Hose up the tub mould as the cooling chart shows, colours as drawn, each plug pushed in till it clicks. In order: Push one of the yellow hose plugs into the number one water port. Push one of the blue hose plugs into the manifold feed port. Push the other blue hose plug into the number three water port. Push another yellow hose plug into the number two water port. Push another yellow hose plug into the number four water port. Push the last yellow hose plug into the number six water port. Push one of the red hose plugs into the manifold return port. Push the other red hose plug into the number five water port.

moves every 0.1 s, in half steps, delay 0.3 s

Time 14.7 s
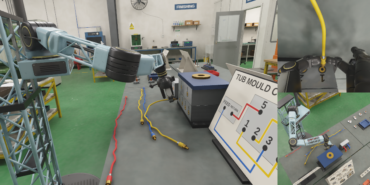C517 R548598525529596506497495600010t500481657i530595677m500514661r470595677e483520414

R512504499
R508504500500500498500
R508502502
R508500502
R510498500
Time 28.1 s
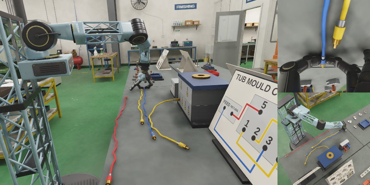C517 R504611646493594534400493497010t500481656i530619661m500514659r470607671e495484524

R515434471508526500500i500492505m500470478
R514450463506532500500t500520489i500494504m500468477
R514466461502536500500i500494504
R518482459500538500500i500494504
R518490461500538500500i500494504m500468476
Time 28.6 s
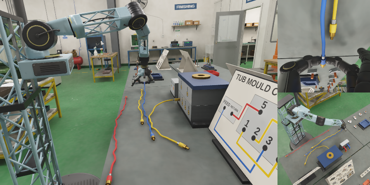C517 R506596642500591541401495511010t500481656i530607669m500514659r470607671e493461521

R516494461500538500500i500493504
R518494461498538500500t500519488i500493503
R518496461498538500500
R518496459498538500500
R518496461498538498500
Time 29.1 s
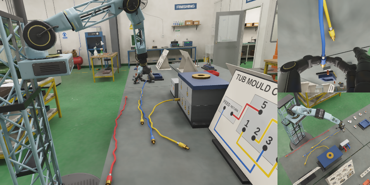C517 R511592631514591540411494544010t500481656i530598675m500514659r470607671e481440531

R518496461498538498500e410460588
R518496461498538500500e416472580
R518496459498540500500e429482565
R522496453498544500500e433488561
R520492461498542498500e444492549
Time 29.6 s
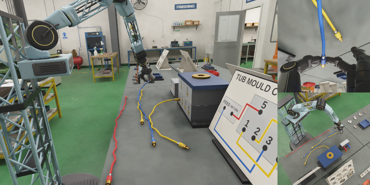C517 R517591620526591533432494573010t500481656i530594676m500514659r470607671e462429549

R518498461496538500500e460498536
R520500459496538500500e469502529
R524500457498540502500e481504521
R528502459498540502500e496508508
R538508460498538504500e522514491
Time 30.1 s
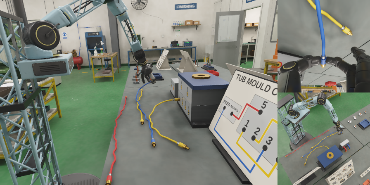C517 R523590609536591520463494593010t500481656i530594676m500514659r470607671e451427559

R548514462496534508500e545522476
R559520471497524512500e570530455
R557526481499516514500e581538442
R550522490500508510500t500516491i500498501m500472481e573536442
R534514496500502508500t500513493m500476485r500499500e554528455
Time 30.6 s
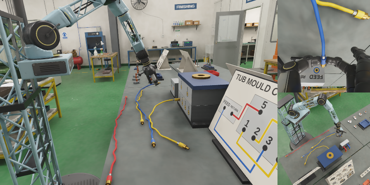C517 R532592600536593507492495600010t500481656i530594676m500514659r470607671e458432555

R518506499t500511494m500480488e531516475
R506504500r500501499
Rt500508496m500484491r500504498
Ri500501500
R500498500r500505497
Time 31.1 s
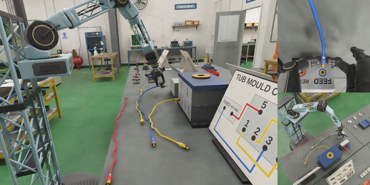C517 R541596598529596505498495600010t500481656i530592677m500514660r470602674e470438546

Rr500503498
hold
hold
R510496500
R522494501502500500500
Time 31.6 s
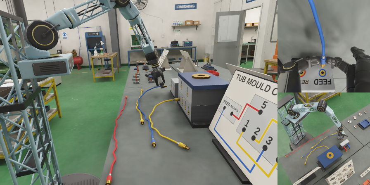C517 R541597598529596505498495600010t500480657i530593677m500514660r470607671e470438546

R528494501
R528494501
R526496501
R524498499
R518502499
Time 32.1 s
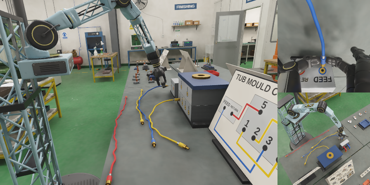C517 R546596599529595506497494600010t500480657i530593677m500514660r470605672e473440544

R512504499500500498500
R510504500
R510502500
R510500500
R510498500
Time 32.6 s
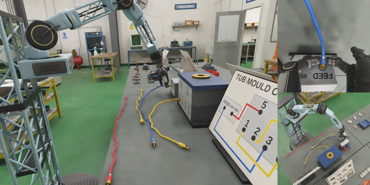C517 R551596599530595506497494600010t500480657i530593677m500514660r470605672e475442543

R510498500t500510495i500501499m500483490
R514498499t500512493m500480487
R516498499500498500500t500514492m500476484
R514500499t500516490m500473481
Rt500518489m500471479
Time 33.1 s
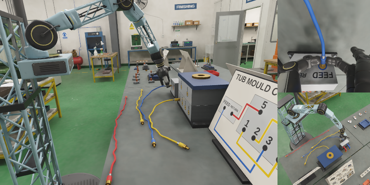C517 R553596599530595506497494600010t500480656i530594677m500514660r470605672e476443542

R510498502t500520488m500468476
R510498502
hold
hold
R506498502t500511495m500482490r500501499
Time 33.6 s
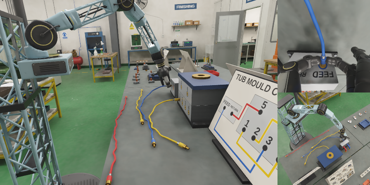C517 R554596599530595506497495600010t500481656i530594676m500514659r470605672e477444541

R500498500t500500499m500499500r500501500
R498500500t500499500m500500501r500501500
R496502500500500496500m500500499
R488504501499498488500t500499500m500500499
R476506501501496480500i500502499m500501499r500501499
R472508501501496478500t500497500m500502499
R476506501501498480500t500501501i500517491m500499499r500509494
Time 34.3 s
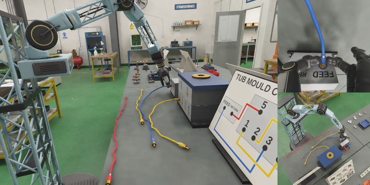C517 R553596599532594506497494600013t500479656i530594676m500516660r470606672e473442545

R486502501499500486500t500510497i500525485m500485492r500519486
R496500500500500492500t500519491i500516491m500473483r500515489
Rt500500501i500516488m500502502r500514488
R504500500t500504499i500507495m500495499r500506495
R504498500t500512494i500499500m500483491r500499501
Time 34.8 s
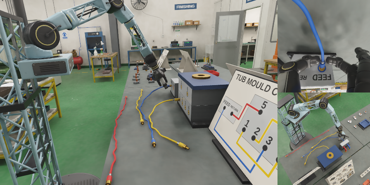C517 R548597599546589508493494600006t500481656i530613666m500510656r470615665e457441563

R506498500t500520488i500492506m500471480r500492506
R510496500t500521487m500470479r500492506
R514492499t500521487i500492505r500492506
R520492499i500492505m500470478r500492505
R526492497t500521487i500492505m500469478r500492505
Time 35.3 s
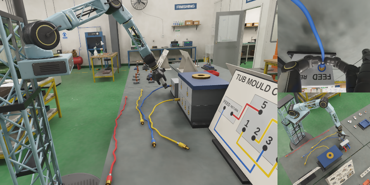C517 R548597599546588508493494600003t500483656i530616664m500510657r470617663e456442564

R530492497i500492505r500492505
R530492497i500492505r500492505
R530492497i500492504m500468477r500492505
R530492499i500492504r500493504
hold
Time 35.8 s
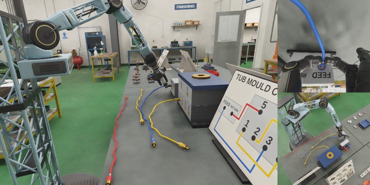C517 R550597599546588508493494600003t500484657i530605671m500511658r470606671e458441562

R530492499
Ri500497501r500498501
hold
Ri500499501
R520494499t500517489i500505498m500473482r500503498
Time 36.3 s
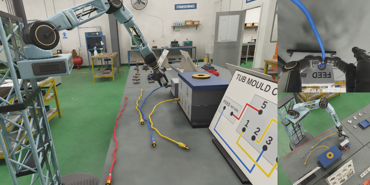C517 R550596599546588508493494600003t500484656i530595676m500511658r470598675e458442562

R508500500t500506496i500517491m500489493r500514492
R504502498t500495501i500519489m500506501r500517490
R504502498t500492502i500516490m500511502r500521485
Rt500492502i500515489m500513503r500516487
R502502500t500497502i500512491m500505502r500511491
R490490502t500498500m500502501
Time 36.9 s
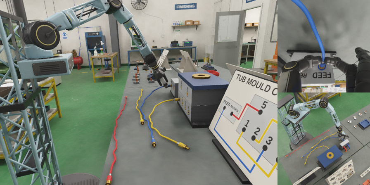C517 R550597599547588508493494600007t500482656i530611668m500513658r470611668e457442563

R480472501t500497500m500503500
R469450489500502500500m500503500
R459438472500506502500
R457442444500516502500
R462460418498524502500
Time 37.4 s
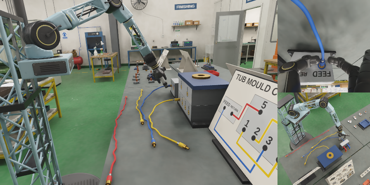C517 R548593599547588508493494600023t500476658i530625657m500522660r470625657e454436563

R469482399498528504500
R475494395500530504500
R479502389500530504500
R481504391498530504500
R481506391498530504500
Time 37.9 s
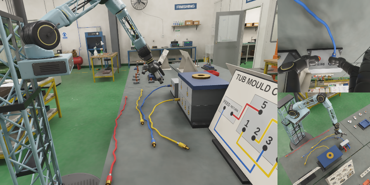C517 R538583580546589501511494599026t500474658i530625657m500524660r470625657e445424561

R481506391500532502500
R481504389500532502500
R481502391500530504500
R487500400500524506500
R493500440
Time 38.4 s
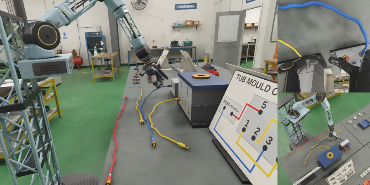C517 R533584551542590489538493592026t500474658i530625657m500524660r470625657e446421559

R497500480
hold
hold
hold
hold
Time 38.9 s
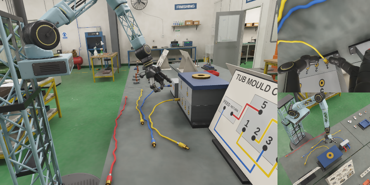C517 R531584535538591484550494586026t500474658i530625657m500524660r470625657e450419553

hold
R500500498498498500500
R502500496498496502500
R502500494496494502500
R502498490496490502500
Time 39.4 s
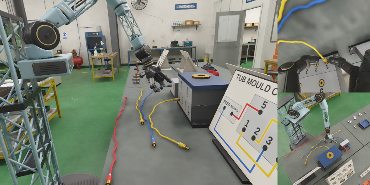C517 R531584535538591484550494587026t500474658i530625657m500524660r470625657e450419553

R502500490494488502500
R503500488492486502500
R503500486492482502500
R503498482490478504500
R503498480488476505500
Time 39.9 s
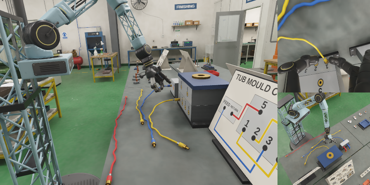C517 R531584533538591483541500591026t500474658i530625657m500524660r470625657e451419552

R505500480488474505500
R505500478486472507500
R507498474486470507500
R507498472484468507500
R505500472484466509500
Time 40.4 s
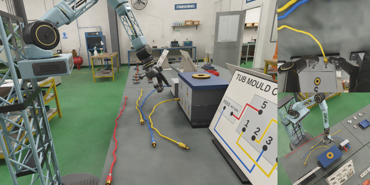C517 R532584528538591482522510597026t500474658i530625657m500524660r470625657e453419550

R503500472482462509500
R504500466482460509500
R504500466480458509500
R504498466480458511500
R502500464479456513500
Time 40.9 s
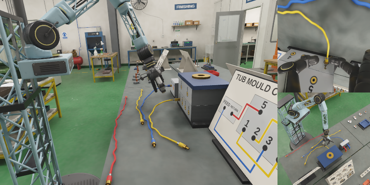C517 R534584521537591481489525596026t500474658i530625657m500524660r470625657e456418546

R502500462479452513500
R500500462479450513500
R500500462479450513500
R500500460479448515500
R500500458479448515500
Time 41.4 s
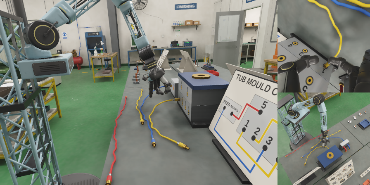C517 R534584511536591479448538577026t500474658i530625657m500524660r470625657e459418542

R500500456479446515500
R496502458477444517500
R494502458477444519500
R496500454479444519500
R494500454479442519500
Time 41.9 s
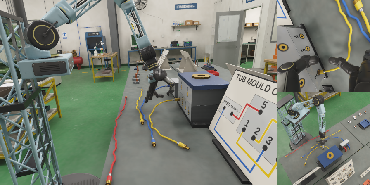C517 R534584501534591478415540534026t500474658i530625657m500524660r470625657e463418537

R490502458479440519500
R490502458479440519500
R490502454479440521500
R488502453479440521500
R486504459479440521500
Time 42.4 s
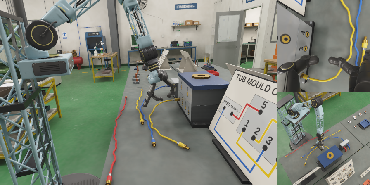C517 R533584489530592476406525477026t500474658i530625657m500524660r470625657e467416528

R486502457481442521500
R484502453481442523500
R484502455483440523500
R482502459483440523500
R482502455483442523500
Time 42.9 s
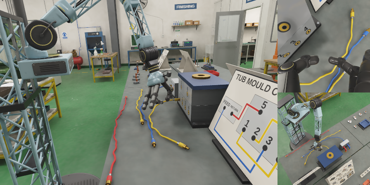C517 R529585477526593474431499428026t500474658i530625657m500524660r470625657e470416523

R480502459485442523500
R480500461485444523500
R482500457485444523500
R480500459487444523500
R480500461487446523500
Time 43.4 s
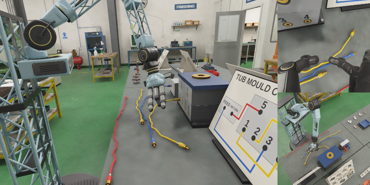C517 R525585466521594473482477404026t500474658i530625657m500524660r470625657e473415515

R480500459489448523500
R480500463489450521500
R480500465489452521500
R480500465491452520500e505498476
R480500467491454520500e505496472
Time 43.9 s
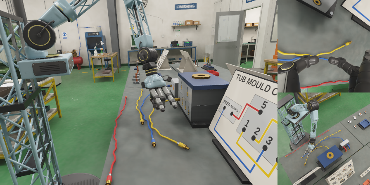C517 R519586455515594471540467414026t500474658i530625657m500524660r470625657e475414509

R482498467493456520500e503496476
R480498467491456520500e503498480
R483498471493458518500e503498482
R483500471493460518500e503498484
R483500473495464516500e503500484
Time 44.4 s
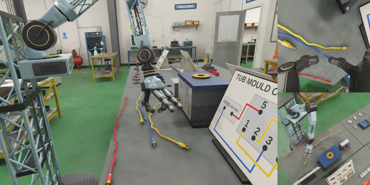C517 R514585447511595469573471438026t500474658i530625657m500524660r470625657e476414503

R485500477495466514500e503500486
R487498479495470514500e503498488
R487498479497472514500e503498488
R489498480497474512500e502500490
R489498484496476510500
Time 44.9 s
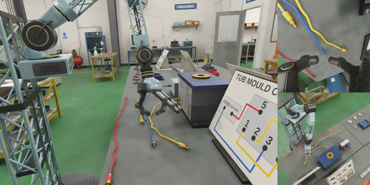C517 R510585440508594468593481469026t500474658i530625657m500524660r470625657e477414498

R491498486496480508500
R493500486498484508500
R493500488498486508500
R494500490498488506500
R494498494498490504500
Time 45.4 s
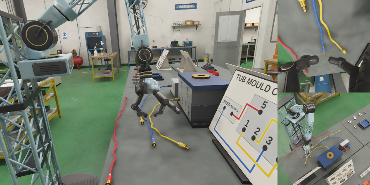C517 R507585435506594466599490490026t500474658i530625657m500524660r470625657e477413496

R496500496498492502500
R498500496500496502500
hold
R500498500500500500500
hold
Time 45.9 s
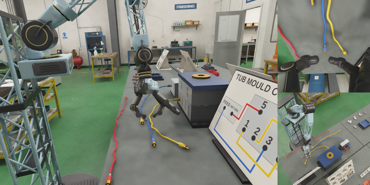C517 R506585433505594466600494500026t500474658i530625657m500524660r470625657e477413495

hold
R502508496
R504518490
R505528486500498500500
R505534482
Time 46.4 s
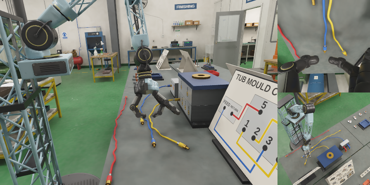C517 R506585433505594466600495500026t500474658i530625657m500524660r470625657e478414495

R505540478500498500500
R507544478500498500500
R507548478500496500500
R507548478
R507546478
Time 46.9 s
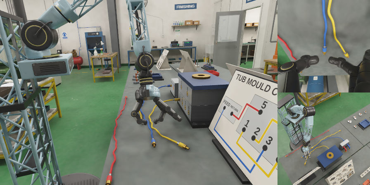C517 R507593429505594466600495501026t500474658i530625657m500524660r470625657e484422491

R507546480500498500500
R503544486
R502540492500498498500
R500530498
R500520500
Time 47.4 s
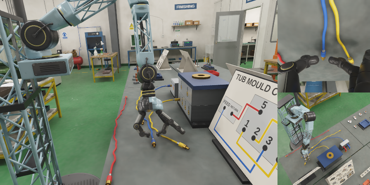C517 R509606423505594466600496503026t500474658i530625657m500524660r470625657e491434487

hold
R502506500t500499501
hold
hold
R502512502t500498502
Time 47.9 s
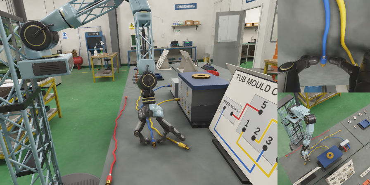C517 R509611422506594466600495504026t500475657i530625657m500524660r470625657e493438487

R502518502t500500502m500498500
R502518502t500503502m500495500
hold
Rm500496501
Rm500496501
Rt500501503m500496501
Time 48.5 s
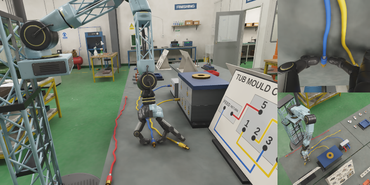C517 R509612422505594466600496504022t500476655i530625656m500521659r470625657e494439486

Rt500501503m500496501
Rt500502503m500496501
Rt500501501m500496498r500499501
Rt500509497i500496504m500483490r500495504
Rt500516492i500492507m500472481r500493506
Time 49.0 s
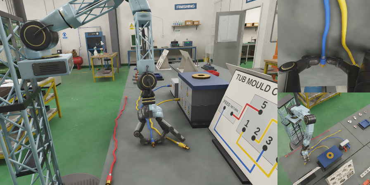C517 R509612422506594466600495504015t500478655i530625656m500516659r470625657e493439486

Rt500518491i500491508m500470478r500493506
Rt500519492m500470479r500492506
Rt500520491i500490508m500470479r500492506
Ri500490508r500492506
Rr500492506
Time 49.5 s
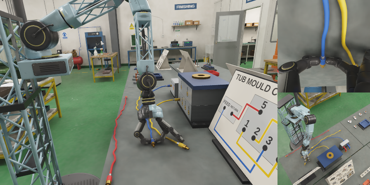C517 R509612423507594466600494504010t500479654i530624658m500513657r470619662e494439486

hold
hold
R500514500m500469478r500492505
R500498500
R500480500496500504500
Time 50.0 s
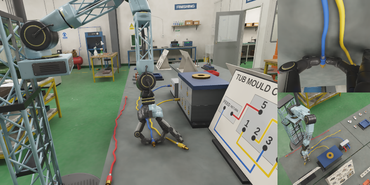C517 R510612423508594466600493504010t500480654i530621660m500513658r470615665e494439487

R500458502492498504500i500492506r500492505
R502440510492494502500i500492506r500492505
R505432526492484502500t500517491i500492505m500471480r500492505
R510436540492474500500i500492505r500493504
R514452553492466500500t500514493i500493504m500476484r500494503
